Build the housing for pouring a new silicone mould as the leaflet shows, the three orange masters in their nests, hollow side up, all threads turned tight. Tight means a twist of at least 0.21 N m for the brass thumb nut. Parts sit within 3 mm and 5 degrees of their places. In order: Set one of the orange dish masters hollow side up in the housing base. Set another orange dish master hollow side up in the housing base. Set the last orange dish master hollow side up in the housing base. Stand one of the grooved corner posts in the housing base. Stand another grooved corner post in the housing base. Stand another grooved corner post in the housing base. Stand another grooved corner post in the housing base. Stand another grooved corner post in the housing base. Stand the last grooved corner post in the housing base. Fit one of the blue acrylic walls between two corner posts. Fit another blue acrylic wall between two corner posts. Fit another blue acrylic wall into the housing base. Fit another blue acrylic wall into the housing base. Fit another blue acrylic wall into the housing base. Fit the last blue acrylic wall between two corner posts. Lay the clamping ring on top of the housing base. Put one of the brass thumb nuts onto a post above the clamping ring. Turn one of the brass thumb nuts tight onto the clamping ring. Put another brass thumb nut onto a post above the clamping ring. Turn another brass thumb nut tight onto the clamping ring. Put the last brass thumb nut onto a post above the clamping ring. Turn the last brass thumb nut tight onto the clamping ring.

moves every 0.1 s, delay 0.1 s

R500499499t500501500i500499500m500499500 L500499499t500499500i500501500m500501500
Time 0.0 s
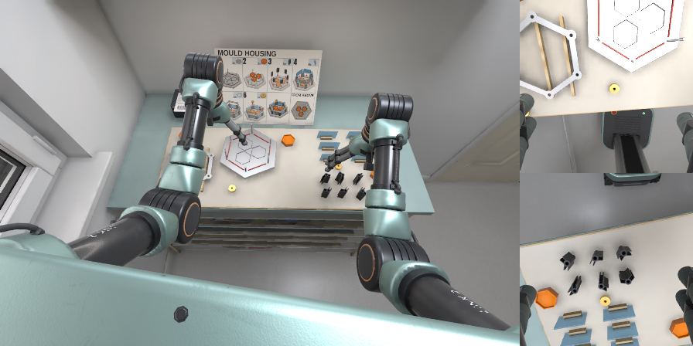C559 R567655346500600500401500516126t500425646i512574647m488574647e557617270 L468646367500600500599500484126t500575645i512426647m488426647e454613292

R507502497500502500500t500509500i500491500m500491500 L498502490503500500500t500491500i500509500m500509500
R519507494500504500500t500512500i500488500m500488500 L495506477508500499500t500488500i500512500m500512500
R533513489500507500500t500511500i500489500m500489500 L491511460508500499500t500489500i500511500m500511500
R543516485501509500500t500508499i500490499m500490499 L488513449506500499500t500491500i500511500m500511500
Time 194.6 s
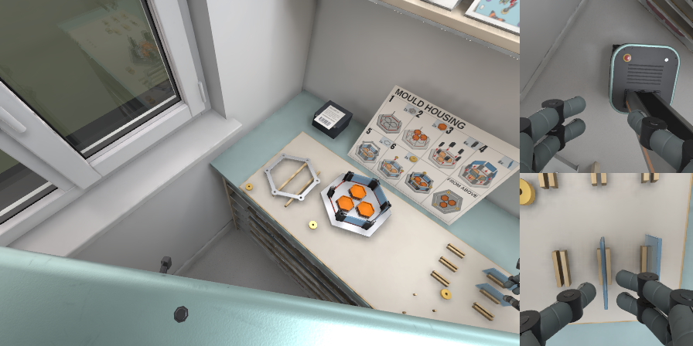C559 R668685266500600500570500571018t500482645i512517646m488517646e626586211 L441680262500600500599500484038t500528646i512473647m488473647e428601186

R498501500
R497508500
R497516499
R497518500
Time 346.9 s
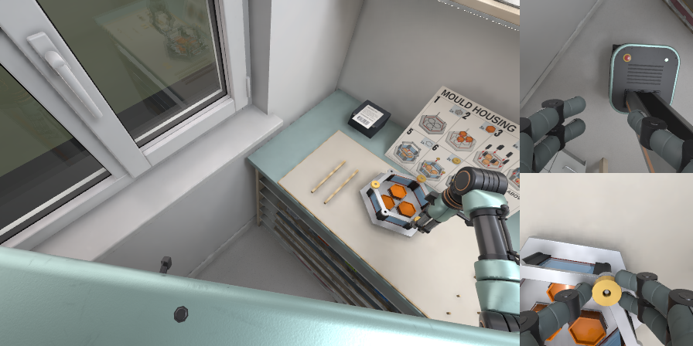C559 R621681316500600500424500434020t500480646i512516647m488518647e599617239 L441680262500600500599500484038t500528646i512473647m488473647e428601186

R500499500500553500500
R499499499500556500500m500493498
R499499499500557500500i500494498
R499499499500557500500
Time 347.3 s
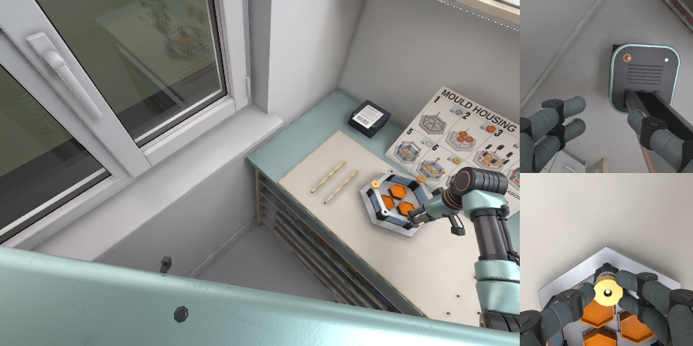C559 R621681315500600500400500508018t500482645i512516646m488517647e599617239 L441680262500600500599500484038t500528646i512473647m488473647e428601186

R499499499500557500500
R499499499500558500500
R499499499500558500500
R499499499500558500500
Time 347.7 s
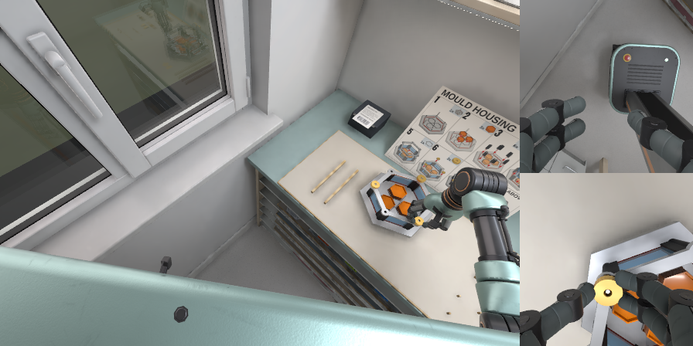C559 R620681315500600500439500579018t500482645i512516646m488517647e599617239 L441680262500600500599500484038t500528646i512473647m488473647e428601186

R499499499500557500500
R499499499500558500500
R499499499500557501500
R499499499500558501500
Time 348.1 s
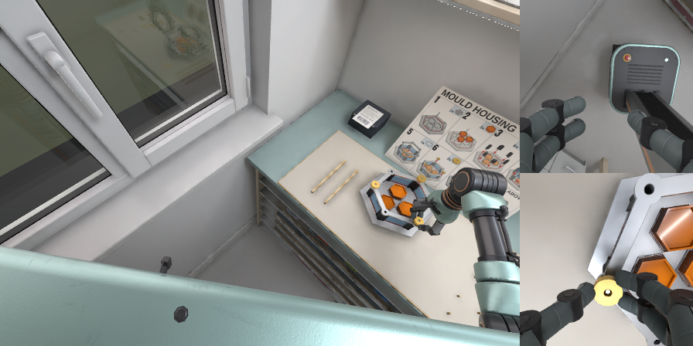C559 R620681315500600500517500599018t500482645i512516646m488517647e599617239 L441680262500600500599500484038t500528646i512473647m488473647e428601186

R499499499500558500500
R499499499500557500500t500508497i500494498m500492497
R499499499500557500500t500509497i500493498
R499499499499557500500
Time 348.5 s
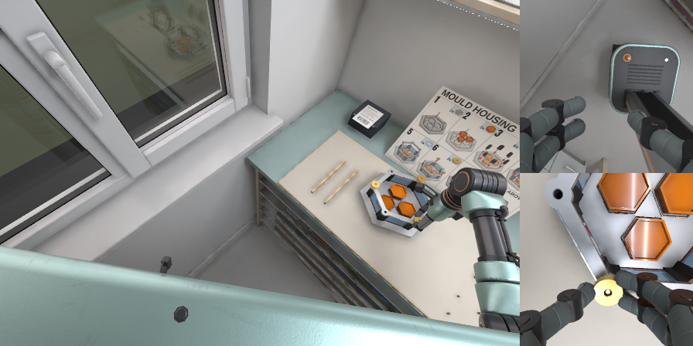C559 R620681315500600501579500562018t500482645i512516646m488517647e599617238 L441680262500600500599500484038t500528646i512473647m488473647e428601186

R499499499499557500500t500510496i500492497m500491497
R499499499500558500500
R499498499500558500500
R499498499500558500500
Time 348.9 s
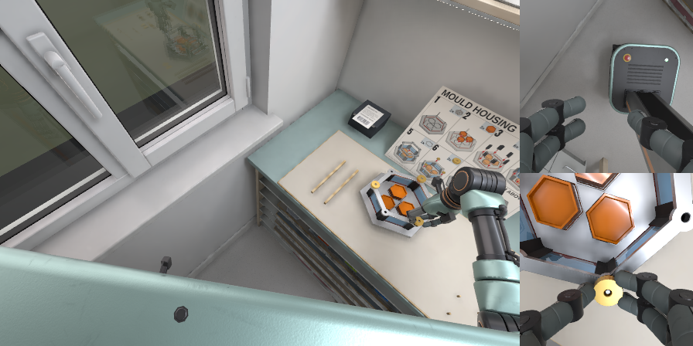C559 R620681315500600500596500473017t500482645i512516646m488517646e598617239 L441680262500600500599500484038t500528646i512473647m488473647e428601186

R499499499500558500500
R499498499500557500500
R499498499500557501500
R499499499500557500500
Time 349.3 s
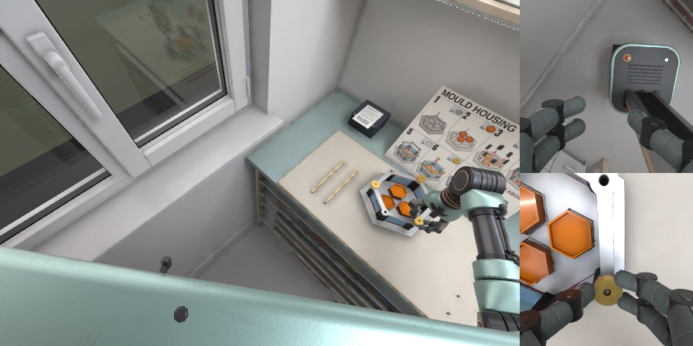C559 R620681316500600500545500411017t500482645i512515646m488517646e598617239 L441680262500600500599500484038t500528646i512473647m488473647e428601186

R499498499500554500500
R499498499500533500500
R499499499500513500500
hold
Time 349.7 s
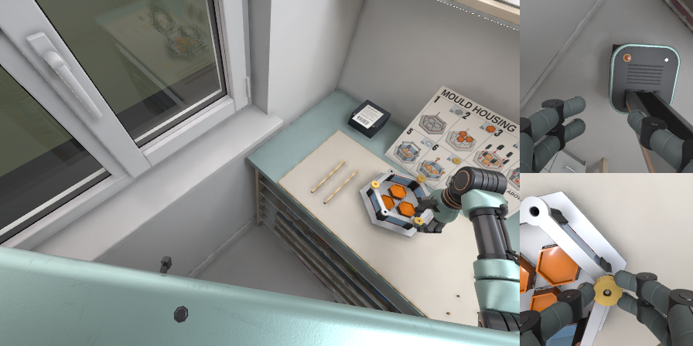C559 R620681316500600500495500400017t500481645i512515646m488517646e598617239 L441680262500600500599500484038t500528646i512473647m488473647e428601186

hold
R499497499500499500500t500508497i500495498m500494498
R499496499500497500500t500503499i500498499m500498499
R499495499501492500500t500499500i500501500m500501500
R498495499501485500500t500498500i500502500m500502500
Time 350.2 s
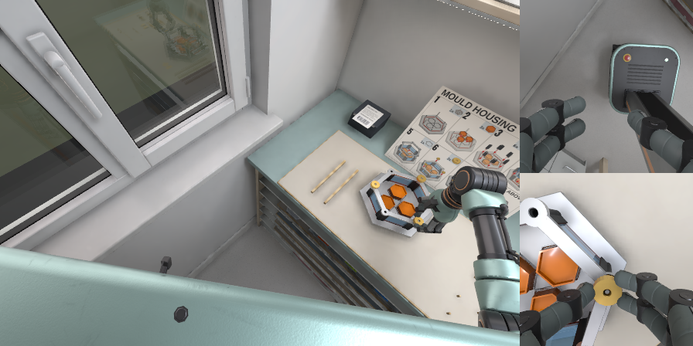C559 R620681316499600500498500400019t500481645i512516646m488517646e599617239 L441680262500600500599500484038t500528646i512473647m488473647e428601186

R498495499500469500500t500497500i500503500m500503500
R498496499500453499500t500496500i500504500m500504500
R499498500500446499500t500495500i500506500m500506500
R499499499500443500500t500497500
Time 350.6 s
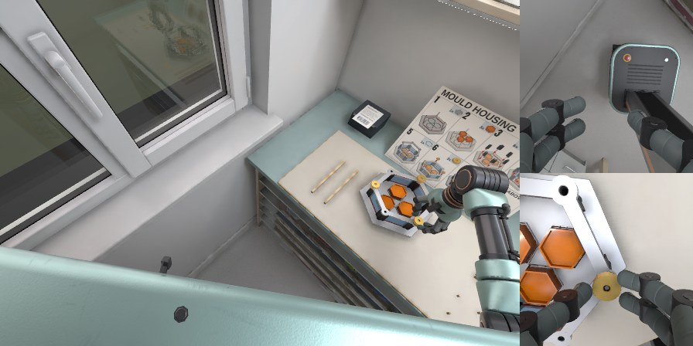C559 R620679316500600500548500412026t500477646i512519646m488521647e599617239 L441680262500600500599500484038t500528646i512473647m488473647e428601186

R499499499500444500500
R499499499501444500500i500502501
R499499499501444500500
R500499498500443500500
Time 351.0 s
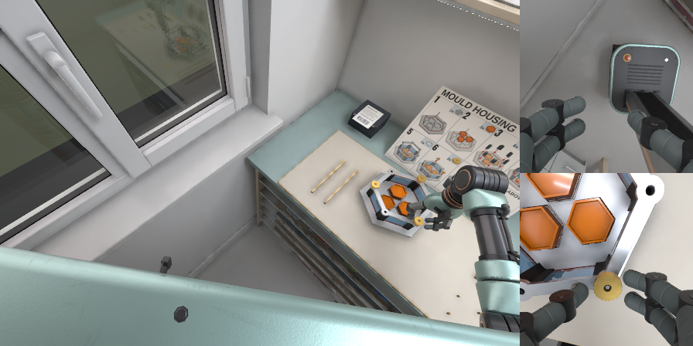C559 R620679316500600501597501475032t500475646i512524646m488524647e599617239 L441680262500600500599500484038t500528646i512473647m488473647e428601186

R499499498500444500500
R499499499500444500500
R500499499500443500500
R500499499501444500500
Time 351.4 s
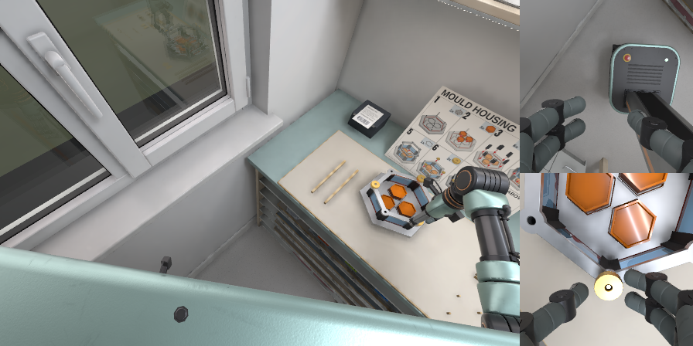C559 R620679315499600500584501554033t500475646i512524647m488525647e599617239 L441680262500600500599500484038t500528646i512473647m488473647e428601186

R500499499501444500500
R499499499500444499500
R500499500500442499500
R500499500500442500500
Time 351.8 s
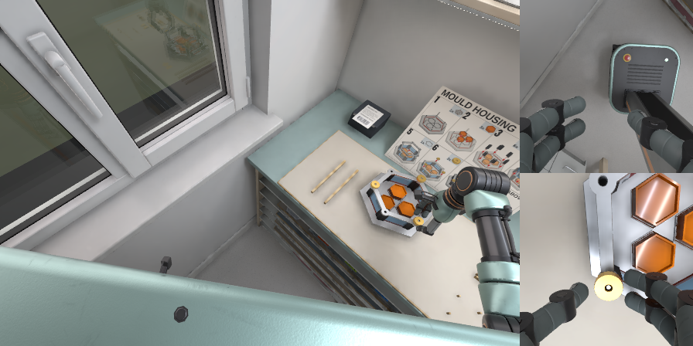C559 R620679315500600500517500598033t500475646i512524647m488525647e599617239 L441680262500600500599500484038t500528646i512473647m488473647e428601186

R500499500500443500500
R500499499500444500500
R500499500500443500500
R500499500500444500500
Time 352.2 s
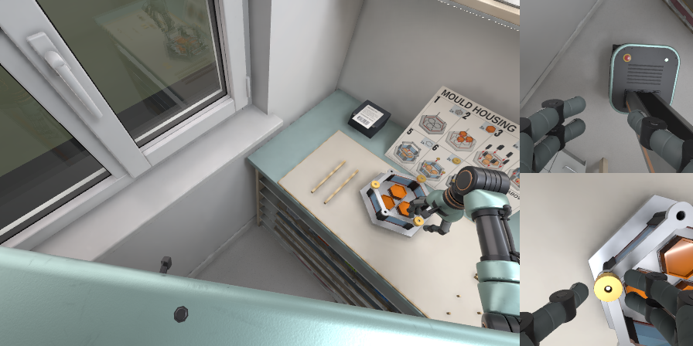C559 R620679315500600500447500585033t500475646i512524647m488525647e599616239 L441680262500600500599500484038t500528646i512473647m488473647e428601186

R499499500501443500500
R499499500501443500500
R499499500500444499500
R499499500500444499500
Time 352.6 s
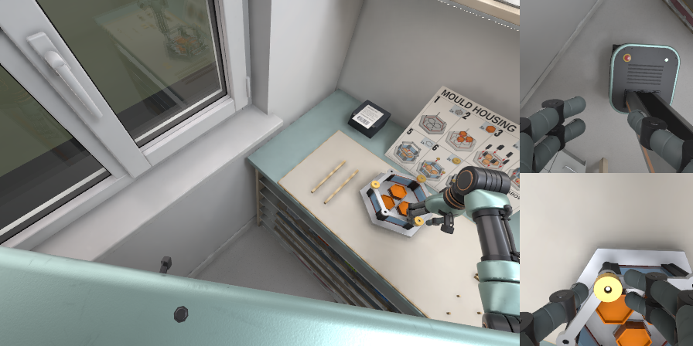C559 R621679315499600500400499509033t500475646i512524647m488525647e599616239 L441680262500600500599500484038t500528646i512473647m488473647e428601186

R499499500500443500500
R500500500500442500500
R499502500500443500500
R499503500501447500500
